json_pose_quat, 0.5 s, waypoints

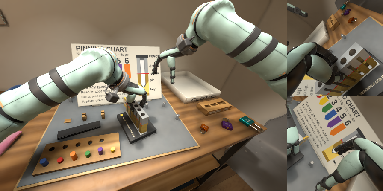R 607 -208 203, -4 3 -100, 92 38 -2, 81, tips 13 -7 104, 18 85 105, 3 87 105. L 561 -106 101, 1 -6 -100, -26 96 -6, 16, tips 12 -23 104, 17 -51 105, 3 -52 104. Base. Head -16 17. Camera 260 -26 373, 78 -26 -57, -26 -96 9
{"right": {"position": [0.607, -0.208, 0.203], "rotation": [0.025, -0.557, -0.830, -0.003], "gripper": 0.081, "thumb": [0.013, -0.007, 0.104], "index": [0.018, 0.085, 0.105], "middle": [0.003, 0.087, 0.105]}, "left": {"position": [0.561, -0.106, 0.101], "rotation": [0.003, -0.131, 0.991, -0.031], "gripper": 0.016, "thumb": [0.012, -0.023, 0.104], "index": [0.017, -0.051, 0.105], "middle": [0.003, -0.052, 0.104]}, "base": [0.000, 0.000, 0.000], "head": [-0.275, 0.290]}

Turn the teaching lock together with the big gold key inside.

{"right": {"position": [0.607, -0.209, 0.202], "gripper": 0.037, "thumb": [0.013, 0.015, 0.105], "index": [0.018, 0.063, 0.106], "middle": [0.003, 0.063, 0.105]}, "left": {"position": [0.562, -0.108, 0.093], "rotation": [0.001, -0.134, 0.991, -0.011], "gripper": 0.027, "thumb": [0.012, -0.017, 0.104], "index": [0.017, -0.059, 0.105], "middle": [0.003, -0.060, 0.105]}, "base": [0.000, 0.000, -0.001]}
